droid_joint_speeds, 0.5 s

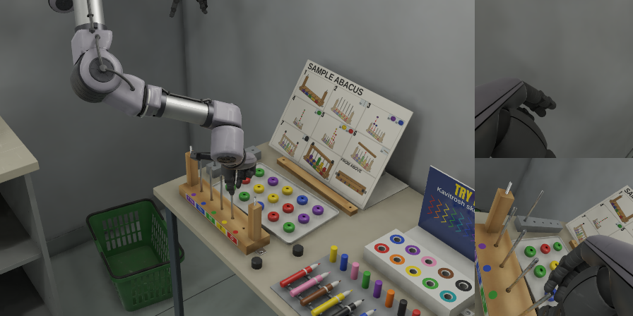R joints -18 43 83 85 -54 -81, 297 -451 136, 1 1 -100, 57 82 1, 14, tips 15 32 124, 22 63 125, 5 58 122, -11 40 67, -27 37 59. L joints -10 19 121 13 -73 10, 425 338 315, 0 0 -100, -100 0 0, 96, tips 15 12 123, 26 -105 124, 5 -106 125, -16 -106 122, -40 -102 103. Torso joints 733. Base. Camera -143 -1648 1073, 29 78 -55, 93 -35 0

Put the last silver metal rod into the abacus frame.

[-0.19, -0.31, 0.72, -0.80, 0.02, 0.66, 0.82, 0.000, 0.000, 0.000, 0.000, 0.000, 0.000, 0.000, 0.005, 0.003, 0.000, 0.000, 0.000, 0.000, 0.000, 0.000, 0.00, 0.00, 0.00, 0.00, 0.00, 0.00, 0.00, 0.000, 0.000, 0.000, 0.000, 0.000, 0.000, 0.000, 0.000, 0.000, 0.000, 0.000, 0.000, 0.000, 0.000, 0.000, 0.000, 0.000, 0.000, 0.000]
